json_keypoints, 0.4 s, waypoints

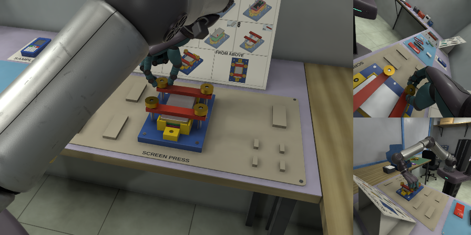R 584 171 77, 0 0 -100, -62 78 0, 22, tips 13 27 124, 25 63 125, 6 65 125, -10 40 59, -21 39 54. Camera 105 -316 503, 58 53 -62, 68 -73 2
{"arm": {"points": [584.1, 171.1, 197.5, 596.6, 154.5, 77.5, 570.6, 187.2, 77.5], "thumb": [13.2, 27.3, 124.1], "index": [25.0, 63.0, 124.9], "middle": [5.6, 65.2, 124.6], "ring": [-9.7, 39.9, 59.3], "little": [-21.1, 39.5, 53.7]}}

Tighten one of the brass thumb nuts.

{"arm": {"points": [583.9, 170.4, 197.5, 582.4, 157.2, 77.4, 584.7, 184.8, 77.5], "thumb": [19.1, 62.2, 109.3], "index": [21.6, 46.7, 119.1], "middle": [5.2, 49.3, 117.7], "ring": [-9.7, 41.3, 56.6], "little": [-21.1, 40.4, 52.0]}}
